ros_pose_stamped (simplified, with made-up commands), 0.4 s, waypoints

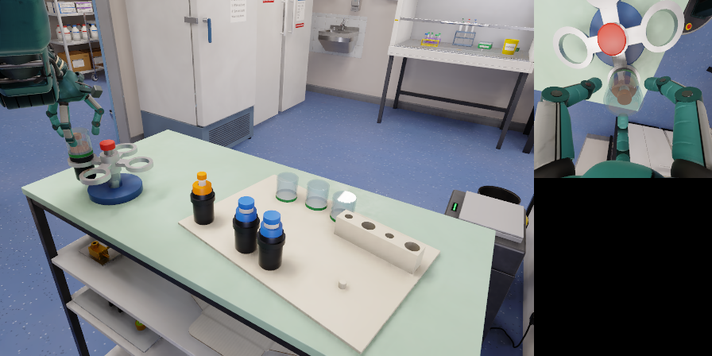R 429 448 164, 1 0 -100, -94 35 -1, 72, tips 0 -44 152, 38 22 152, -38 22 152. Base. Camera -122 -372 528, 78 39 -48, 46 -89 3
pose: {position: {x: 0.4289, y: 0.4478, z: 0.1637}, orientation: {x: -0.572, y: 0.820, z: -0.005, w: 0.005}}
gripper: {position: 0.0716}
thumb: {thumb_x: 0.0000, thumb_y: -0.0439, thumb_z: 0.1524}
index: {index_x: 0.0384, index_y: 0.0221, index_z: 0.1522}
middle: {middle_x: -0.0382, middle_y: 0.0221, middle_z: 0.1522}
base: {forward: 0.0000, left: 0.0000, turn_left: 0.000}

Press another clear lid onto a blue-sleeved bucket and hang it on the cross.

pose: {position: {x: 0.4379, y: 0.4279, z: 0.2179}, orientation: {x: -0.567, y: 0.824, z: -0.002, w: 0.001}}
gripper: {position: 0.0720}
thumb: {thumb_x: 0.0000, thumb_y: -0.0440, thumb_z: 0.1517}
index: {index_x: 0.0382, index_y: 0.0222, index_z: 0.1523}
middle: {middle_x: -0.0392, middle_y: 0.0220, middle_z: 0.1514}
